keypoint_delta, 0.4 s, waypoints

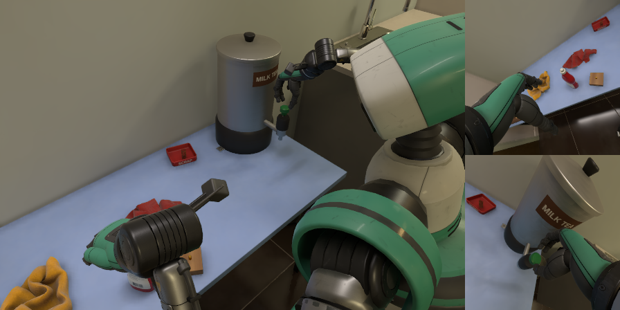R 184 558 919, 0 100 0, -54 0 84, 35, tips 15 22 124, 24 72 126, 6 72 125, -10 41 63, -22 40 55. L -133 473 277, 0 100 0, 77 0 -64, 96, tips 15 12 123, 21 -106 124, 4 -106 125, -13 -107 122, -28 -104 102. Base. Camera 801, 2 65 76, 100 -3 0

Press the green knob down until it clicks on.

R499500504495500508505500492t500504500i500494500m500495500r500500503l501499503 L500500500 B500500500
